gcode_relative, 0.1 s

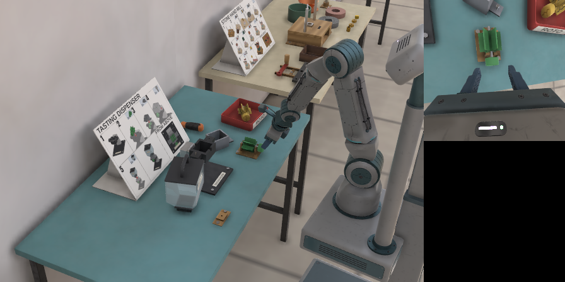R 470 -122 849, 45 -20 -87, 9 -96 27, 55. Base. Camera -285 1510 2092, 43 -70 -57, -85 -53 0

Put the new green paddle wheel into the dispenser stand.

G91 G1 X0.1 Y-0.6 Z-0.4
